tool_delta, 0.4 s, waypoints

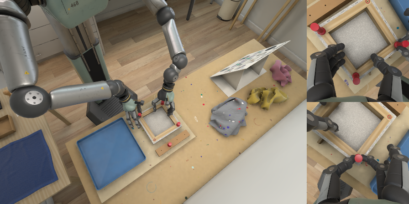R -36 865 356, 44 87 -23, -27 -12 -96, 6, tips 0 -12 143, 23 78 145, 0 12 146, -23 78 145. L 97 859 382, -11 89 -45, -99 -6 13, 65, tips 0 42 145, 23 -41 146, 0 -41 146, -23 -41 146. Camera 1751, 5 89 45, 100 -5 0

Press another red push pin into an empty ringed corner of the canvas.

R495499505500499500494t500527484i500500500m500458471r500500500 L499499502500500499501t500501500i500500500m500500500r500501500
